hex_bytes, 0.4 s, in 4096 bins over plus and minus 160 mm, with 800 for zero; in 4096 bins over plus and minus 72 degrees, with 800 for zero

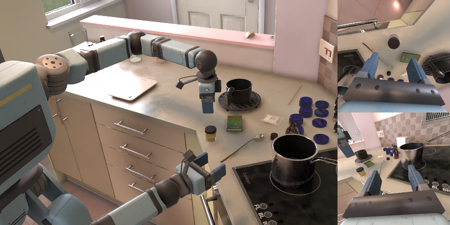R 51 696 830, 80 0 60, 60 0 -80, 66. L 70 677 1150, 0 100 0, 17 0 99, 70. Camera 833, -6 52 85, 99 11 0

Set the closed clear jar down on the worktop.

done
